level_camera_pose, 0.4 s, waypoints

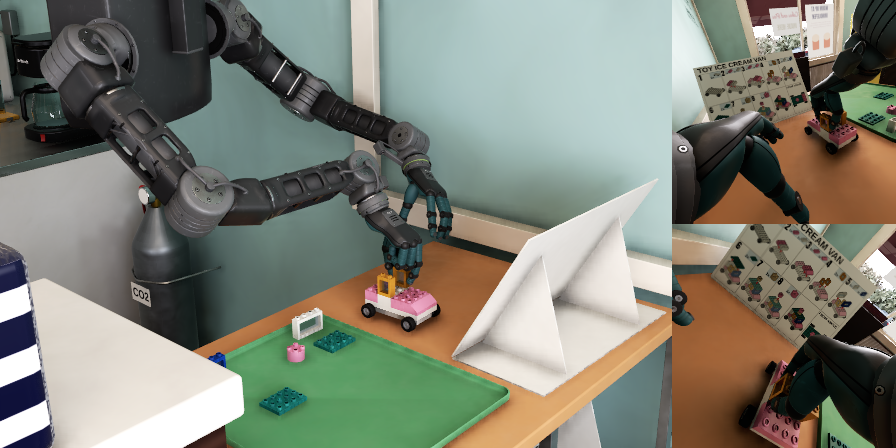R 107 701 1616, -2 100 -3, 75 -1 -66, 15, tips 15 25 124, 15 65 126, 7 45 63, -10 43 56. L 151 668 1787, -24 90 -37, -60 16 78, 96, tips 15 12 123, 21 -106 124, 4 -106 125, -13 -107 122. Base. Camera 776, -1 34 94, 100 3 0
R527675654498600497575499434015t500500500i500500500m500500500r500500500 L538667697476590463440516578096t500500500i500500500m500500500r500500500 B500500500

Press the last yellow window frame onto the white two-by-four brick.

R527677654498600497575499434000t502527491i505472489
